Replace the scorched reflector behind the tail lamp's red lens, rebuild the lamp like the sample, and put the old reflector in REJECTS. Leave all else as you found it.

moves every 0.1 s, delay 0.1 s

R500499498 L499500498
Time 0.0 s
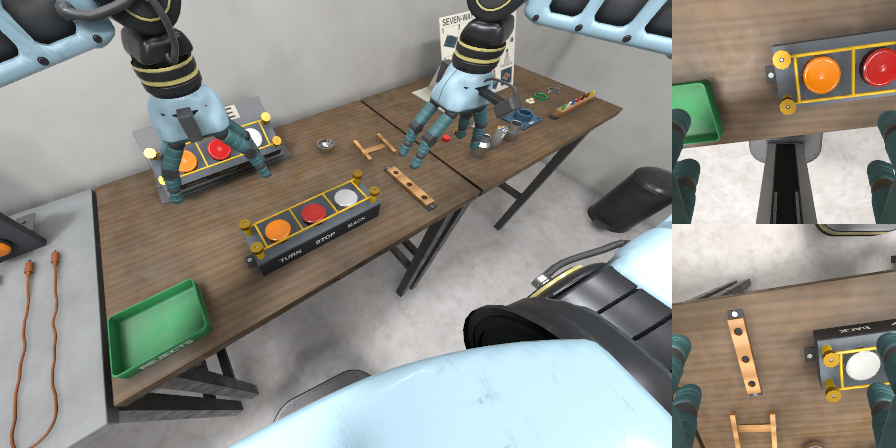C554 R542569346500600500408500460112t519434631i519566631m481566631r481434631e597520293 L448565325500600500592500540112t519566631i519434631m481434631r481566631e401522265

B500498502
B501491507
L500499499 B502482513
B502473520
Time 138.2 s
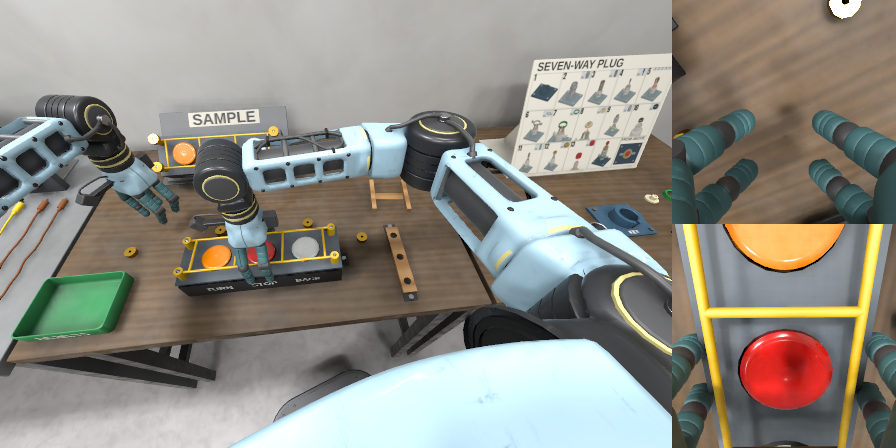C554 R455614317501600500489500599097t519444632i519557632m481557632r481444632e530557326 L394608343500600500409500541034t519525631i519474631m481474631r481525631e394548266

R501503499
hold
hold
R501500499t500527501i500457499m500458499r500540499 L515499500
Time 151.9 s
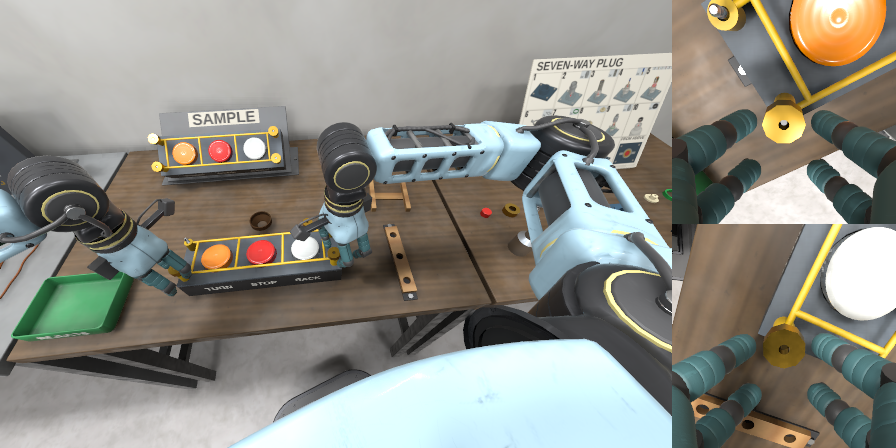C554 R496605316500600500431500572034t519475631i519525631m481524631r481476631e572556323 L417605301500600500598500480033t519524631i519475631m481476631r481524631e373545238

R488500503500419500500 L513500502500419500500
R488499501500420500500 L512499505500419500500
R487499498500420500500e487498505 L510499507500419499500e506497512
R488499495500420500500e488496505 L508499509500419499500
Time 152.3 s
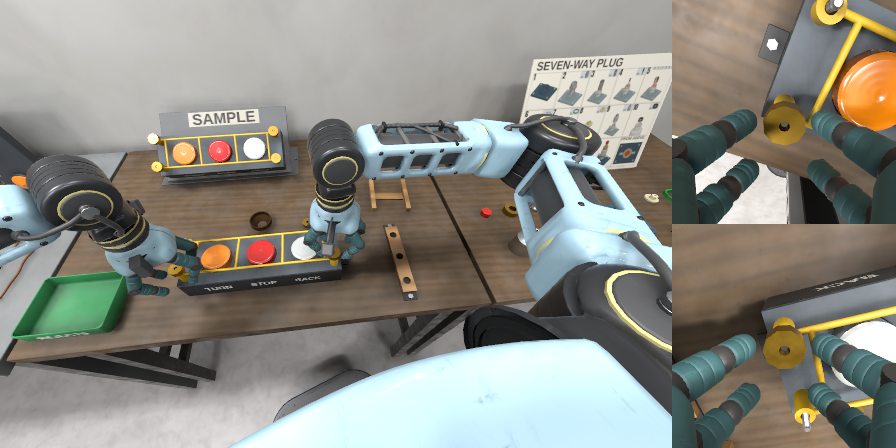C554 R492605317500600500400500491034t519475631i519525631m481524631r481476631e568557324 L421605302499600500577500564033t519524631i519475631m481475631r481524631e375545242

R489500492500419501500 L506500510500419500500
R492500490500419500500 L503500511500419500500
R494500488500419500500 L500499512500419500500
R497499487500419500500 L497499511500419500500
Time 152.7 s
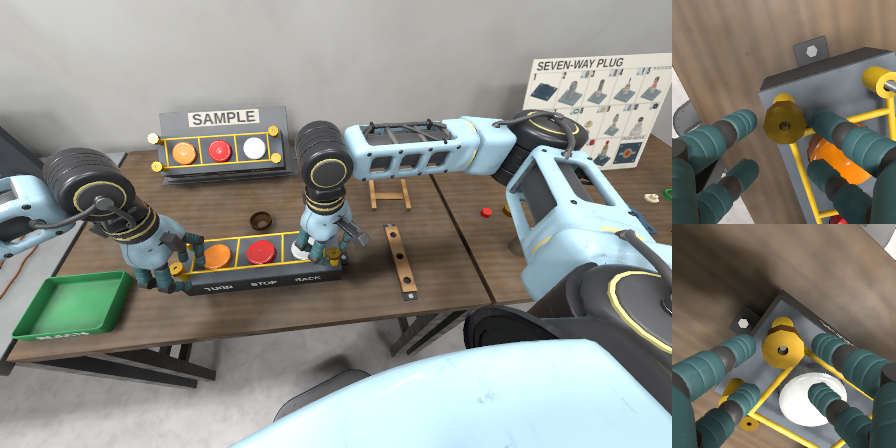C554 R489605315500600500435500424034t519475631i519525631m481524631r481476631e565556325 L422605304500600500509500600033t519524631i519475631m481475631r481524631e376544244

R499499486500419500500e496497501 L495499510500419500500e504497506
R501499487500419500500e499496501 L493500508500419500500
R504500487500420500500i500499500 L491499507500419500500i500501500r500499500
R507500488500420500500t500504500i500493499m500494499r500506499 L489499504500419500500t500496499i500507498m500506499r500494498
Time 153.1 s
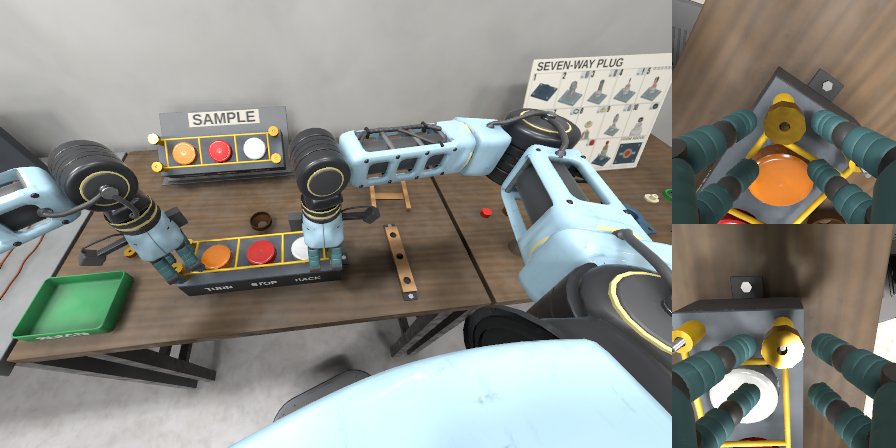C554 R488606311500600500530500405034t519475631i519525631m481524631r481476631e563555326 L421606308500600500421500561033t519524631i519475631m481475631r481524631e377544246

R509500490500420500500i500495500m500496500r500505500 L488500502500419500500t500496500i500505500m500504500r500495500
R511500492500419500500t500509500i500495500m500496500 L488500499500420500500t500491500i500505500m500509500r500496500
R512499495500423500500t500504500i500495500m500496500r500504500 L488500496500424500500t500497501i500503501m500503501r500497501
R509499497500444500500t500499500i500495500m500496500r500504500 L492499496500444500500t500501500i500504500m500504500r500496500
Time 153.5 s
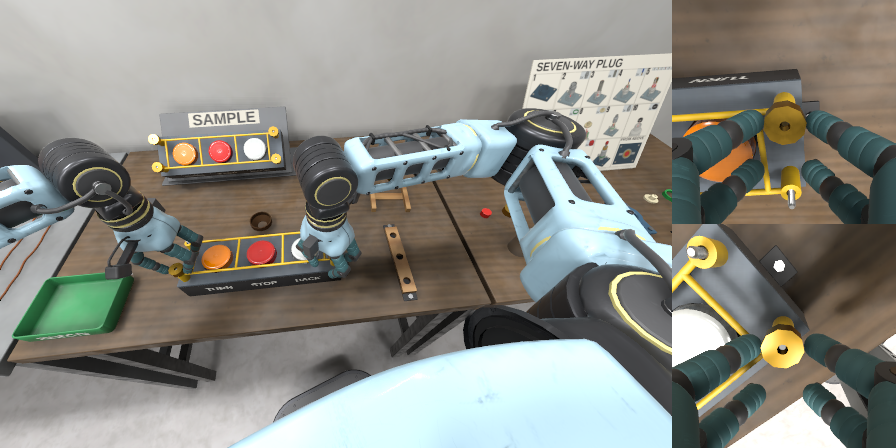C554 R491606308500600500593500463023t519480631i519520631m481520631r481480631e566556325 L417606309500600500403500477023t519519631i519480631m481481631r481519631e376544244

R506500498500468500500i500500499m500496500r500504500 L496499497i500499500m500503500r500496500
Rt500501499i500498499m500501500r500500501 L499499498500486500500t500494498i500508497m500507498r500494498
R501500499t500507498i500491497m500494498r500506498 Lt500488497i500515494m500513495r500488495
Rt500512496i500484494m500487495r500513494 Lt500485495i500521491m500517492r500484492
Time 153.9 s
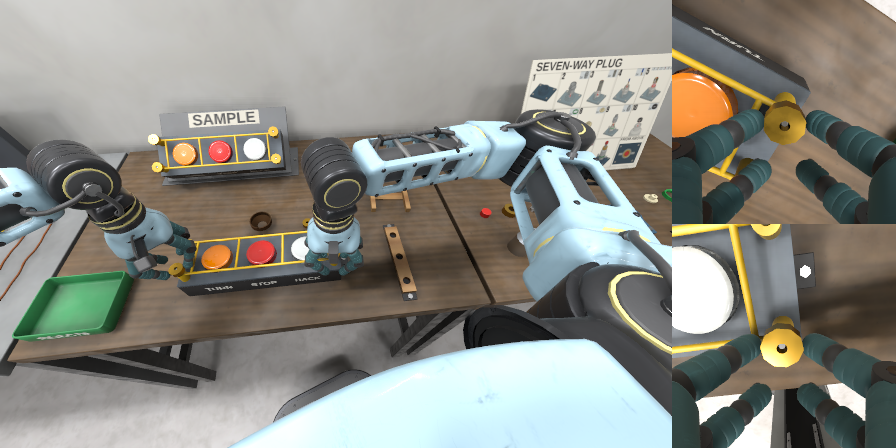C554 R493606308500600500600500500023t519480631i519519631m481517631r481483631e567556324 L415606309500600500418500442022t519519631i519481631m481486630r481514630e375544243

Rt500514496i500480492m500483493r500518492 Li500520492m500513494r500487494
R500499499500504500500t500513496i500480492r500513494e501496501 L501499500500505500500i500521492
R496499500500525500500i500480492r500507497 L504499501500525500500r500493497e503496505
R493499501500549500500 L508499502500549500500
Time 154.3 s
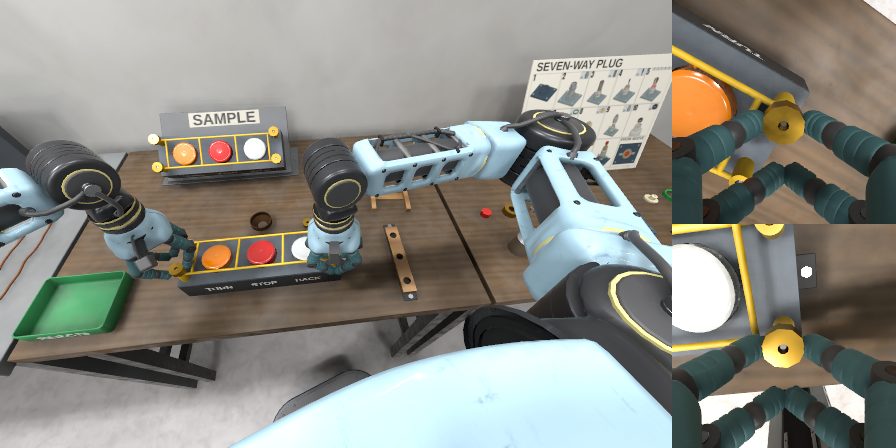C554 R493606308500600500600500498019t519482631i519517631m481507627r481494626e567555325 L415606309500600500417500444020t519518630i519482631m481494627r481506627e376544244

R490499503500567500500 L511500502500568500500
R490499505500576500500 L513500500500577500500
R491500508500580501500 L513499497500580500500
R493500510501581500500e496501502 L513499495501581500500
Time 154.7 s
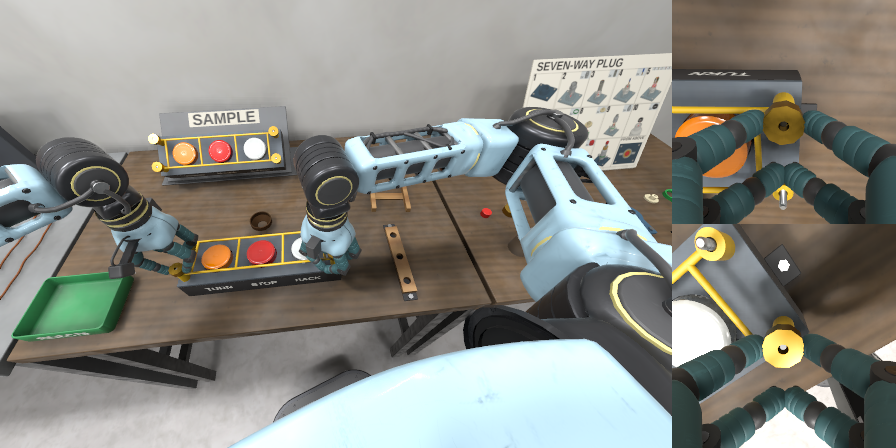C554 R490606309500600500575499433019t518482631i519517631m481506627r481494627e564556325 L418606309500600500401500512020t519518630i519482631m481494627r481506627e377544246

R496500511501581500500e497500501 L512499492501581500500e501499502
R499499512500581500500 L510499490501581500500
R502499512500582500500 L508499488500581500500
R505500511500582500500 L505500487500581500500
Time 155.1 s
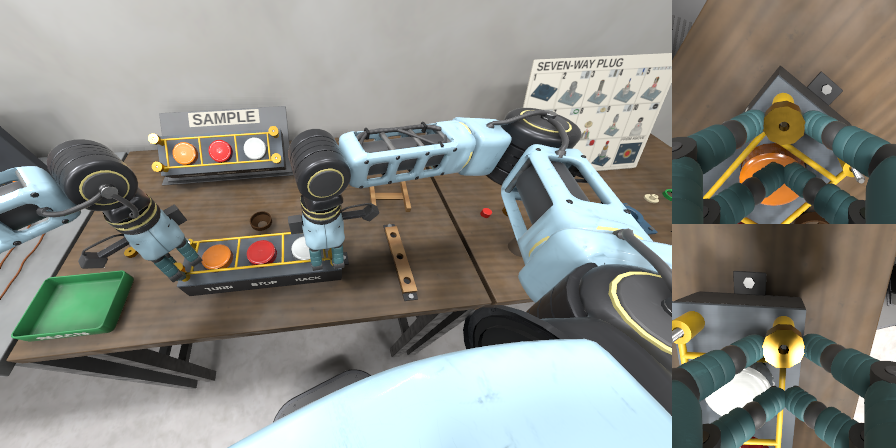C554 R488606313500600500494500400019t518482630i519517631m481506627r481494627e564556325 L422606307500600500447500585020t518518630i519482631m481494627r481506627e377544245

R507500510500582500500e508499498 L502500486500581500500
R509499508500581500500e508501497 L499500486500581500500
R511499506500581500500e511500497 L496499487500581500500
R513499504500581500500e512501496 L494499488500582500500e494500489
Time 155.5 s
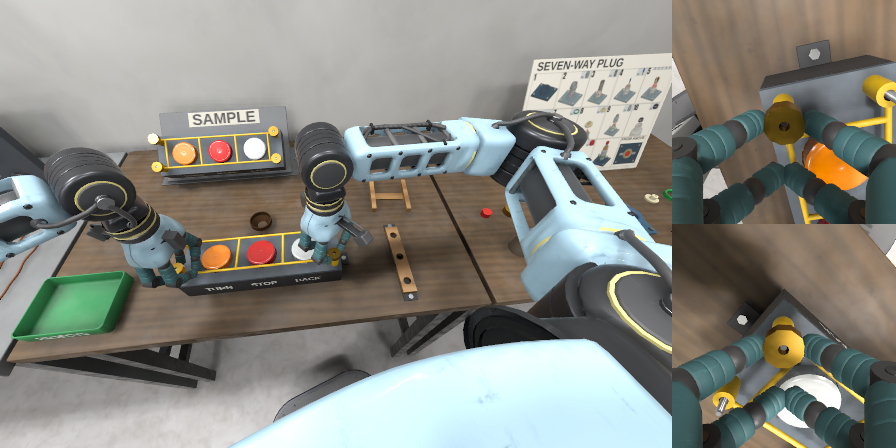C554 R490606316500600500418500443019t518482630i519517631m481506627r481494627e567556324 L422606303500600500533500594020t519518630i519482631m481494627r481506627e375545243

R514500501500581500500e513501496 L492499490501582500500e494500490
R514500498500581500500e512501495 L490500492501582500500e495500489
R513500495500581500500e511501496 L488500494501581500500e496501492
R512499492500581500500 L488500497500581500500
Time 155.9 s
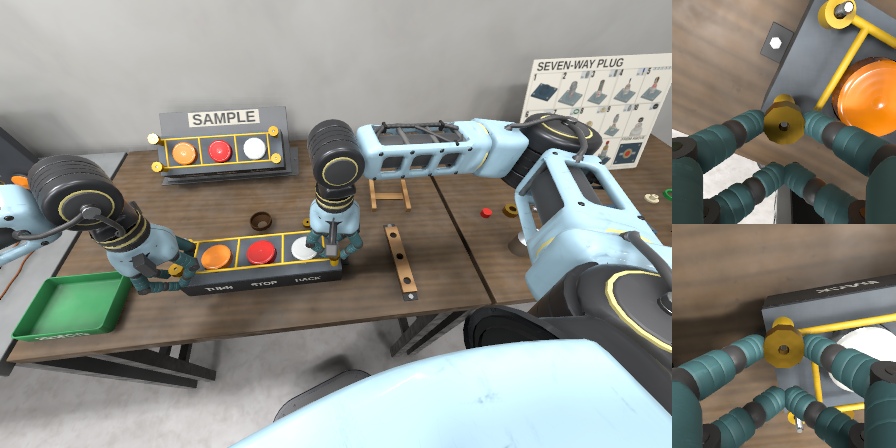C554 R494606317500600500404500528019t518482630i519518631m481506627r481494627e571557323 L419606301500600500595500532020t519518630i519482631m481494627r481506627e374545239

R510499490500582500500 L488499500500581500500
R508499488500582500500 L488499503500581500500
R505500487499581500500 L490499506500582500500
R503500486499581500500e500501500 L491499508500582500500e501500504
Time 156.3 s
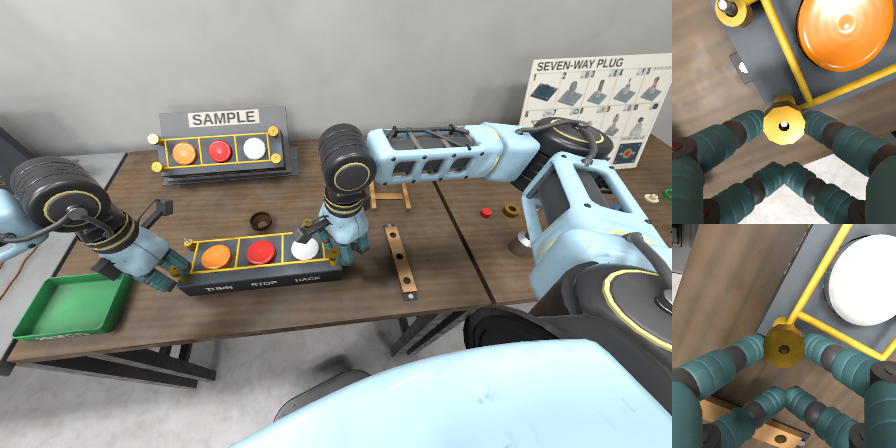C554 R497606314500600501462499593019t518483630i519518631m481506627r481494627e573558322 L415606301500600500584500447020t519518630i519482631m481494627r481506627e373546237

R500500486499581500500 L494499510501582500500e503499507
R498499488500573500500t500509497i500484494m500495498r500505498 L496500510501573500500t500490497i500515495m500505498r500495498e503498507
R499499494500532500500t500503499i500495498m500498499r500502499 L499499503501532500500t500497499i500505498m500502499r500498499
R501499502500484500500t500499500i500501500m500501500r500499500 L501499496500484500500t500501500i500499500m500499500r500501500
